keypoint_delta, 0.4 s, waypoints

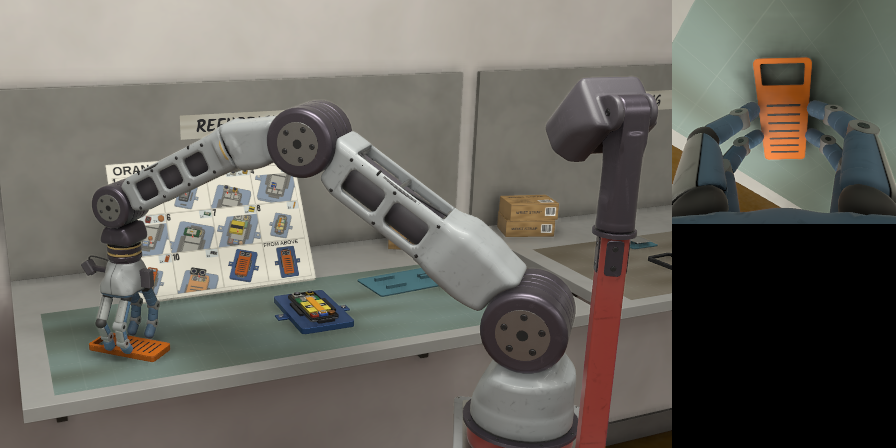R -366 636 1388, -1 100 0, 35 0 94, 52, tips 18 -34 147, 18 34 147, -18 34 147, -18 -34 147. Base. Camera 661, 0 29 96, 100 -1 0

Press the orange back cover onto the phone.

R500504500501500504498500496t500500500i500499500m500499500r500507500 B500500500
